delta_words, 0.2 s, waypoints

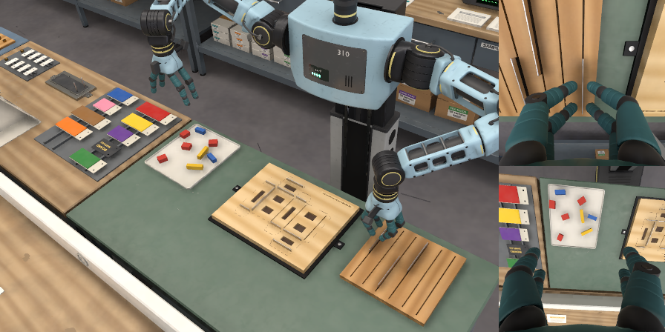R -307 829 1236, 0 100 0, 81 0 -58, 112, tips 19 -66 131, 19 66 131, -19 66 131, -19 -66 131. L 236 1065 865, 0 100 0, -76 0 65, 12, tips 18 14 131, 19 -14 131, -19 -14 131, -19 14 131. Base. Camera 1124, -7 68 73, 99 10 0

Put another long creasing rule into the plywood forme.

R right 0 tipaway 0 L down 11 away 1 open 1t500500500i500500500m500500500r500500500
